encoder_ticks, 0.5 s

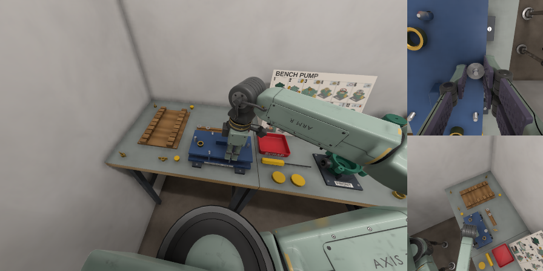R joints 80 108 -73 134 -65 89 147, 545 -42 96, 0 1 -100, -100 0 0, 21. Torso joints 591. Base. Camera 234 13 519, 66 11 -74, 16 -99 0
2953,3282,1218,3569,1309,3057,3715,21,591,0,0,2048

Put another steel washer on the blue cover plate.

2953,3282,1218,3569,1309,3057,3715,32,591,0,0,2048
